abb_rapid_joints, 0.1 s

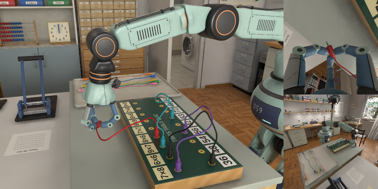R joints -6 71 26 -5 70 -100, 727 55 82, 11 -7 -99, -30 95 -10, 15, tips 0 -16 132, 14 8 132, -12 6 131. Torso joints 302. Base. Camera 759 701 436, -24 -90 -37, -97 26 0
MoveAbsJ [-5.7,71.4,26.4,-5.3,70.4,-100.5], vmax, fine, tool0;
g_MoveTo 14.9;
Set_thumb [0.0,-16.1,131.6];
Set_index [14.3,8.2,131.6];
Set_middle [-12.3,6.0,131.5];
Set_torso [302.2];
Set_base [0.0,0.0,0.0];

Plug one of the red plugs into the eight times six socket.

MoveAbsJ [-4.5,70.0,24.8,-3.3,77.3,-80.0], vmax, fine, tool0;
g_MoveTo 0.0;
Set_thumb [0.0,-15.1,131.6];
Set_index [11.0,6.6,130.2];
Set_middle [-9.7,5.5,130.0];
